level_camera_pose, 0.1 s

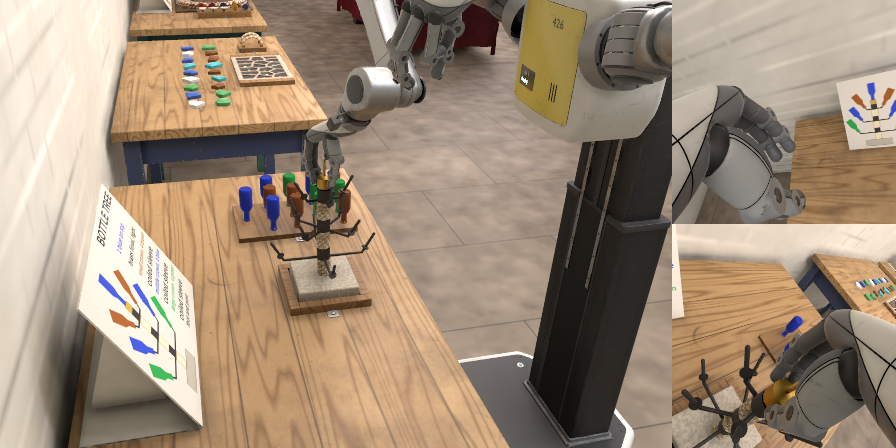R -16 551 1190, 1 100 0, -67 1 74, 23, tips 15 31 134, 26 69 134, 7 71 135, -11 47 60. L 112 231 832, -11 99 14, 79 0 62, 39, tips 14 -23 134, 26 -78 136, 7 -78 136, -11 -43 71. Base. Camera 1577, 1 48 88, 100 -1 0
R496638548501600500433501574023t500500500i500500500m500500500r500500500 L528558458489599514579500562039t500500500i500500500m500500500r500500500 B500500500

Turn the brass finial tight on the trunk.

R496638547501600500432501574030t499495500i500505501m500504500 Lr500499500
